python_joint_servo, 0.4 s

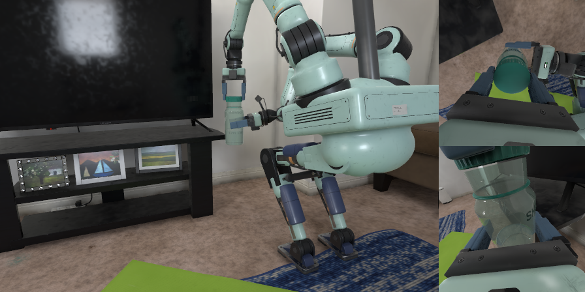R joints -17 69 -3 99 127 62 -10, 362 195 478, 38 91 -18, 92 -38 0, 85. L joints -33 23 -35 106 -11 41 154, 360 189 593, 1 0 -100, -54 -84 0, 71. Torso joints 51. Camera -752 707 670, 90 -36 -23, -38 -93 -1
right.servo_j([-0.291, 1.212, -0.049, 1.733, 2.220, 1.082, -0.172])
right.gripper.move(0.085)
left.servo_j([-0.582, 0.395, -0.607, 1.853, -0.194, 0.724, 2.695])
left.gripper.move(0.071)
torso.move(0.051)

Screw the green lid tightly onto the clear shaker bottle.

right.servo_j([-0.291, 1.211, -0.048, 1.735, 2.220, 1.084, -0.172])
right.gripper.move(0.075)
left.servo_j([-0.561, 0.423, -0.600, 1.860, -0.181, 0.687, 2.685])
left.gripper.move(0.061)
